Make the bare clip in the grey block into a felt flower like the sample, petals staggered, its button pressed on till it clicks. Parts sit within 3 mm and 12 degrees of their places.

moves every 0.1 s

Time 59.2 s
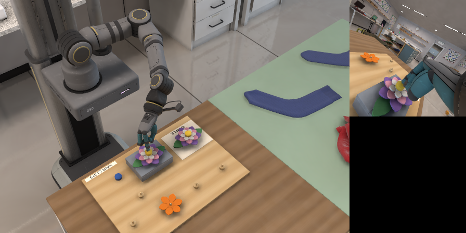C548 R476747440500589454445462425000t518537568i514540605m505536563e466706557

R499507499
R499507499
R500509499
hold
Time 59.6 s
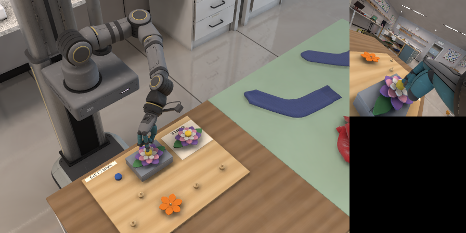C548 R476748440501589454445462426000t518537568i514541605m505536563e466707557

R500508498
Ri500498499
Ri501497499
hold
Ri500498499
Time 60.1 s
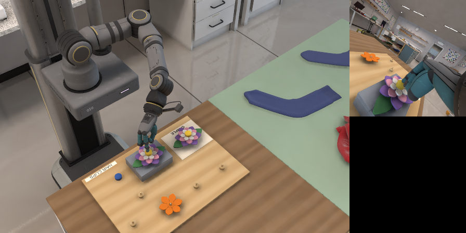C548 R476748440501589454445461426000t518537568i514542605m505536563e466707557

R500503497i500497499
R500494497
R498479500i501493498
R493460506i501496499
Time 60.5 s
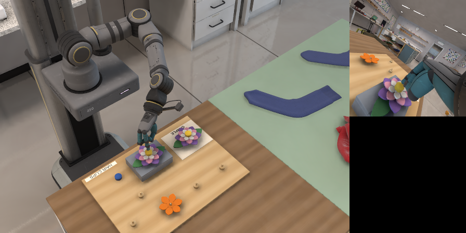C548 R476744440500589454445462425000t518537568i515538604m505536563e466706557

R487450515i500501500
R479452524e481488525
R476462527i500501500e478497530
R479473524e480501526
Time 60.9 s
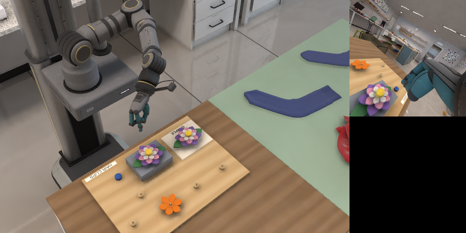C548 R469729448501589454445462425000t518537568i515538604m505536563e460700564

R485483517e486501516
Ri499504501e492499509
hold
hold
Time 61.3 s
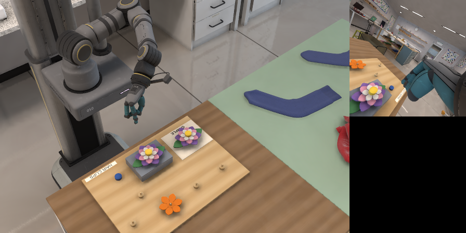C548 R467726451501589454445462425000t518537568i515538604m505536563e456700569

Ri500501501
hold
Ri500501501
Rt500500505i499507502m500500502
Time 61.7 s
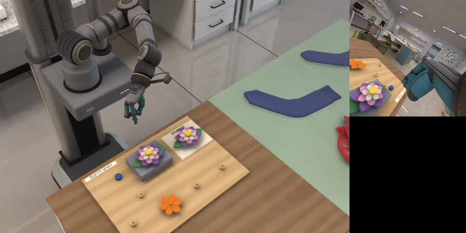C548 R467726451500589454445462425000t518537568i515540605m505536563e456700569

Rt499494522i499522504m499503516
Rt497475535i501534503m498520535
Rt496460530i502539499m498540537
Rt496459514i504530496m499549525
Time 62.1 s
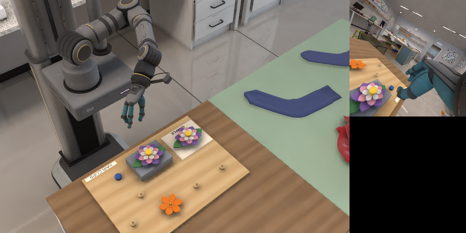C548 R467726451500589454445462425033t515517602i515572608m503553597e456700569

Rt498474502m500531509
Rt499487498m500518501
hold
hold
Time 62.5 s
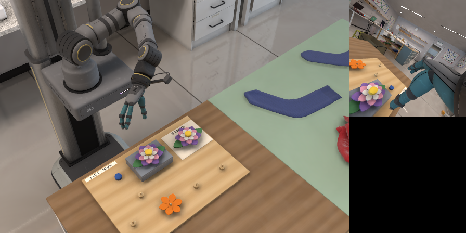C548 R467726451500589454445462425080t513490603i518589604m503588606e456700569

hold
hold
hold
hold
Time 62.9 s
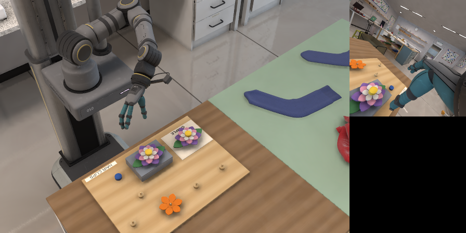C548 R467726451500589454445462425080t512489603i518589604m503589606e456700569

hold
hold
hold
hold
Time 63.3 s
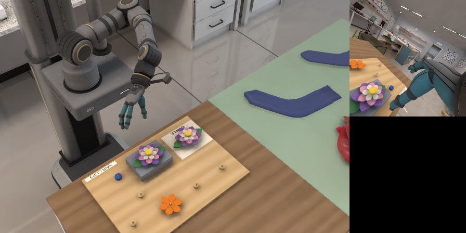C548 R467726451500589454445462425080t512489603i518589604m503589606e456700569

done
